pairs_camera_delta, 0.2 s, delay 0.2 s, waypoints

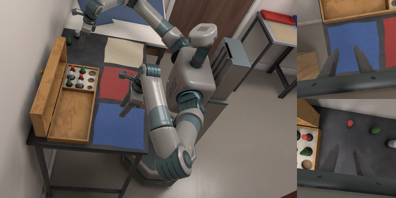R -394 -318 1395, -46 57 68, -3 -78 63, 41. L -116 48 1081, -46 56 69, -2 -78 62, 44. Base. Camera 1054, 23 -61 -76

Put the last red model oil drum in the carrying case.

R: position x=-74 y=-4 z=-6 rotation rx=+0.4 ry=+0.5 rz=+0.4 | L: position x=-1 y=+1 z=+0 rotation rx=+0.0 ry=+0.2 rz=-0.1 | base forward=+0 left=+0 turn_left=+0.0
